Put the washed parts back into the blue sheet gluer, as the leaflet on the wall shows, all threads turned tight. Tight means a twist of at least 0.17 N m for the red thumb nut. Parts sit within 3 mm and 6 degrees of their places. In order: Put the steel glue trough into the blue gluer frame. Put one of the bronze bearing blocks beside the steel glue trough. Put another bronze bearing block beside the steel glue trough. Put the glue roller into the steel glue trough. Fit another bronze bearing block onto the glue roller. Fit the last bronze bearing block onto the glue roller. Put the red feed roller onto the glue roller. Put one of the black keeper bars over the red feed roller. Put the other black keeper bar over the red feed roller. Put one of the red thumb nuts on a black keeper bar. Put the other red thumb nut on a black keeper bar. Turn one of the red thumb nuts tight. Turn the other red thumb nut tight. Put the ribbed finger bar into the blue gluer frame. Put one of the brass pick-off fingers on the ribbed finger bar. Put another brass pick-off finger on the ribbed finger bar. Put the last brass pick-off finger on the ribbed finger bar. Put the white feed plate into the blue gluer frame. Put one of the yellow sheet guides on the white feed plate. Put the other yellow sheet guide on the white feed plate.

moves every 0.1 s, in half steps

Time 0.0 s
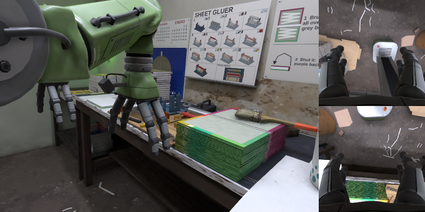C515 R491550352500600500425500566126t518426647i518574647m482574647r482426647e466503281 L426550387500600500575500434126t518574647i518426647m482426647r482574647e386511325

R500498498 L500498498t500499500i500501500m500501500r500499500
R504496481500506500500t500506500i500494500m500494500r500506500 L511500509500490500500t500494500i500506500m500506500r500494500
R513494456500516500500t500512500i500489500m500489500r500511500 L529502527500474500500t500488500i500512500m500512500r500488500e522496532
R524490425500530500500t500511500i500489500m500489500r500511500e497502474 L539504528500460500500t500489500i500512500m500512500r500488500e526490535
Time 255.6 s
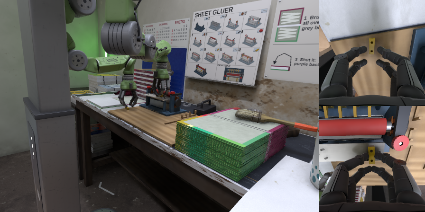C515 R504558523500600501567500425008t518488646i518512646m482504643r482493644e484497448 L456577533501600500586500551023t518519646i518481647m482481647r482519647e403514478

hold
R504506500
hold
hold
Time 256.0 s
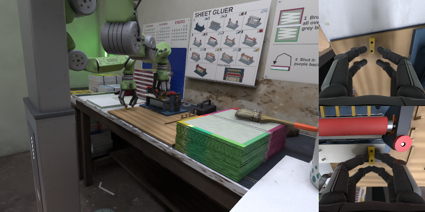C515 R504560523501600501567500425008t518488646i518512646m482504643r482493644e484498448 L456577533501600500586500551023t518519646i518481647m482481647r482519647e403514478

Rt500510496i500487495m500491496r500509496e498502502 L502512500500498502500e500494498
Rt500503499i500495499m500497499r500503499 L502524500
Rt500499500i500501500m500501500r500499500 L502528500
Rt500499500i500501500m500501500r500499500 L502524500
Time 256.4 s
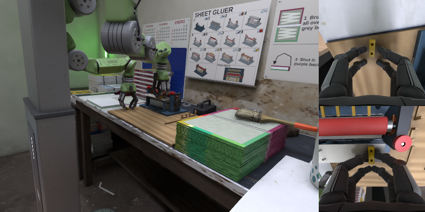C515 R504560523501600501567500425011t518486646i518513646m482506644r482492644e484498448 L456582533500600500586500551023t518519646i518481647m482481647r482519647e403514478

Rt500499500i500502500m500502500r500498500 L502514500
Rt500499500i500502500
Rt500499499i500503500
L504504500
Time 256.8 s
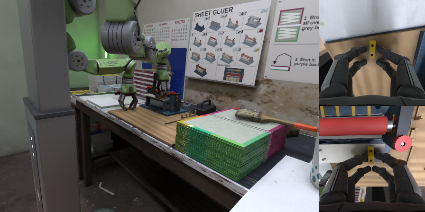C515 R504560523501600501567500425013t518484646i518513645m482507644r482491644e484498448 L456583533500600500586500551023t518519646i518481647m482480647r482519646e403514478

hold
Ri500503501
Ri500504501
Rt500502500
hold
Rt500501500i500504501
Lt500498500i500503500m500503500r500498500
Ri500504502 Lt500495500i500505500m500505500r500495500
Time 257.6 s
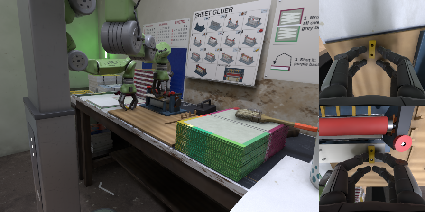C515 R504560523501600501567500425013t518485645i518514645m482507644r482490644e484498448 L456583533500600500586500552023t518519646i518480647m482480647r482519646e403514478

Ri500505502
Lt500495500i500505500m500506500r500495500
R504502500 L504504500t500495500i500505500r500495500
L504504500502500500500i500505500m500506499r500495500
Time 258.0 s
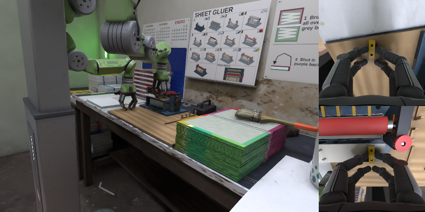C515 R504560523501600501567500425013t518485645i518515646m482507644r482490644e484498448 L456582533500600499586501551012t518513647i518485647m482482647r482514647e403514478

Lt500501500i500501500m500507499
Ri500505502 Li500500499m500507499
Lt500496499i500505498m500503499r500497499
Ri500506502 Lt500490497i500513495m500509496r500490496
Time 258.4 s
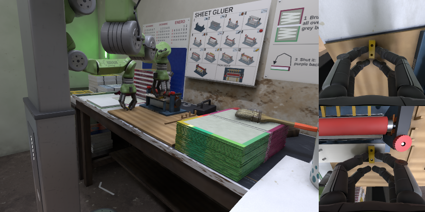C515 R504560523501600501567500425013t518485645i518514646m482507644r482490644e484498448 L456583533500600500586500551012t518514647i518485647m482488646r482510646e403514478

Lt500485495i500520492m500515493r500484492
Lt500485493i500521490m500515492r500484491
Lt500485493i500521491m500513494r500487493
hold
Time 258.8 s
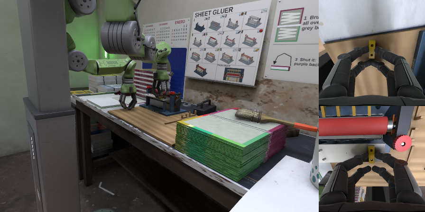C515 R504560523501600501567500425013t518485645i518515646m482507644r482490644e484498448 L456583533500600501586500551008t518512647i518487646m482493644r482504644e403515478

hold
R506480495i500507502 L502494500
R506462485500504500500 L504480502500502500500
R515462454500520502500i500502500m500504500r500498500 L517460506502518500500
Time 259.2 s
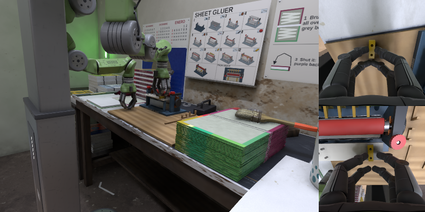C515 R505556522501600501566500425019t518485645i518520647m482507644r482490644e484497447 L456581533500600501586499551008t518512647i518487646m482493644r482504644e403514478

R525478419498538502500t500499501i500497499m500507501r500495501 L529444511500538502500
R534486390498550502500t500498501m500508502r500494502e491538419 L546424519500560502500
R538490375498556500500m500506502r500495502e486550411 L557412528500576500500
R540492369498560500500e480544410 L560416530498580500500e547472545
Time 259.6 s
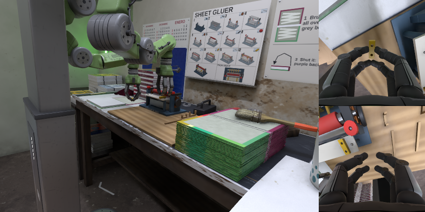C515 R510552502500600501540501408018t518484646i518517647m482515646r482485646e482503431 L464567536500600501599500515008t518512647i518487646m482493644r482504644e408510484

R540490369498560500500m500502501r500498501e476526414 L560426530498580500500
R538492369496560502500e471516419 L557452528500580500500
R538490371496560502500 L560468530500584500500
R538492373496558502500e463506438 L560484530500584500500
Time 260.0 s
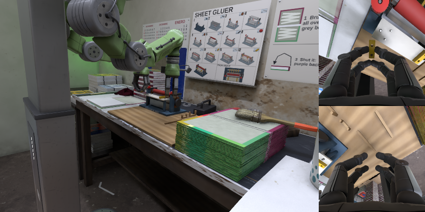C515 R517549475500600501498501400018t518483646i518517646m482516646r482484647e476507413 L475555542500600500591500459008t518512647i518487646m482493644r482504644e418503492

R537494379496554500500m500501500 L557492528500578500500
R529496404496544500500 L540506520500554500500
R521496435498530500500 L521518510500528500500
R512500466498516500500 L508518503
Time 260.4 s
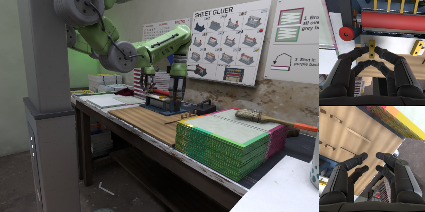C515 R523547456500600501468501405018t518483646i518517646m482517646r482484647e469507405 L483555546500600500568500427008t518512647i518487646m482493644r482504644e426501498

L504508500e498536498
Le496532498
Le496530498
hold
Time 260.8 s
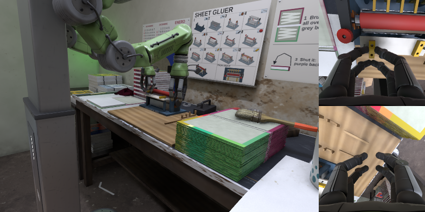C515 R523547454500600500466500406018t518483646i518517646m482517646r482484647e469507405 L484556547500600500568500426008t518512647i518487646m482493644r482504644e426501498

Le498532498
hold
Le498522498
hold
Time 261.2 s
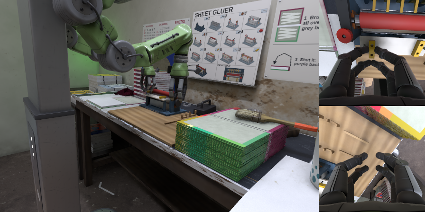C515 R523547454500600500466500406018t518483646i518517646m482517646r482484647e469507405 L484556546500600500568500426008t518512647i518487646m482493644r482504644e426504498

hold
hold
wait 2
L504508502498502498500
L504514502496502496500
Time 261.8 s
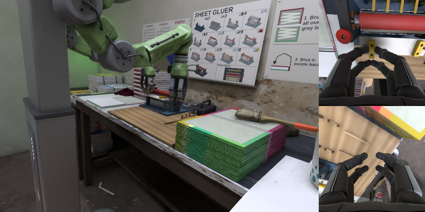C515 R523547454500600500466500406018t518483646i518517646m482517646r482484647e469507405 L484557547501600499567499426008t518512647i518487646m482493644r482504644e426504498

L502518502496502496500
L502516502
L502512502
hold
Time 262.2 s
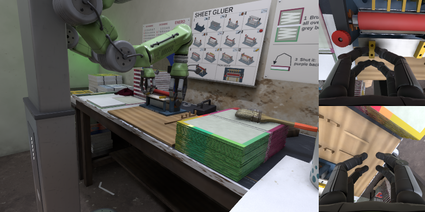C515 R523547454500600500466500406018t518483646i518517646m482517646r482484647e469507405 L484560547502600498567497426008t518512647i518488646m482493644r482504644e425506498

hold
Lt500489495i500516493m500510495r500490495
Lt500496499i500506499m500503499r500497499
Lt500501500i500499500m500499500r500501500
Lt500501500m500499500r500501500
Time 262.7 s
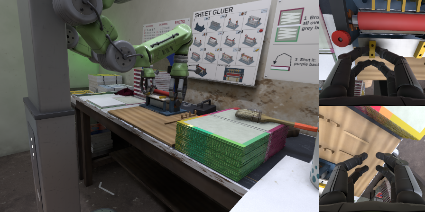C515 R523547454500600500466500406018t518483646i518517646m482517646r482484647e469507405 L484560547502600498567497426011t518514647i518487647m482492644r482505644e425506498

Lt500501500i500498500m500498500r500502500
Lt500501499i500497500m500498500r500502500
Lt500502499i500495500m500498500r500503500
Lt500502499i500494500m500498500
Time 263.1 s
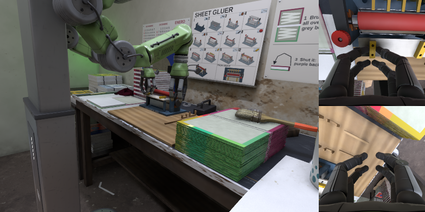C515 R523547454500600500466500406018t518483646i518517646m482517646r482484647e469507405 L484560547502600498567497426014t518516647i518486646m482490644r482508644e425506498

Li500494501
Li500493501
Li500493502
Li500493502
Li500493502
Li500492503
hold
L502500500t500502500i500489502m500496500r500506500
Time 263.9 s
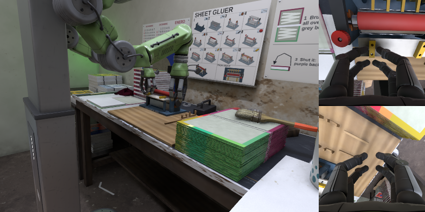C515 R523547454500600500466500406018t518483646i518517646m482517646r482484647e469507405 L484560547502600498567497425017t518517646i518485646m482489644r482509644e425506498

L502482500t500508500i500481502m500489501r500514501
L500464498t500513500i500474501m500483502r500519502
L489460491500492500500i500484500m500485502r500516502e487490491
L471468477500480500500i500498499e473504479
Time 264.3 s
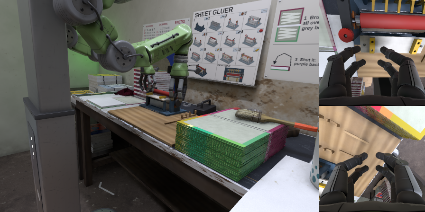C515 R523547454500600500466500406018t518483646i518517646m482517646r482484647e469507405 L483554546503600498568497427049t518529646i518463647m482475646r482525646e425504498

L447476458502464502500i500506499
L425482444502452504500m500498500r500502500
L414486437500446504500i500504500
L417488439498446504500m500499500r500501500
